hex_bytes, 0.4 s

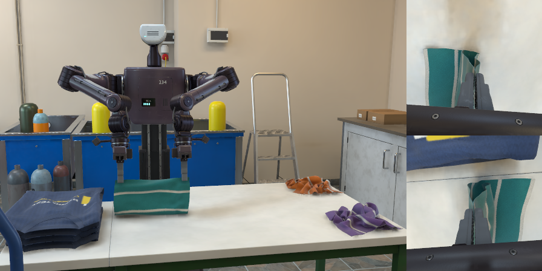R -304 414 1544, 4 97 -23, -15 23 96, 2. L -69 414 1578, 4 97 -23, 15 -23 -96, 2. Base. Camera 1349, 0 16 99, 100 0 0

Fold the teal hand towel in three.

7FF98F89592780E7FBFFF8086928A36D381580CFFF800800800
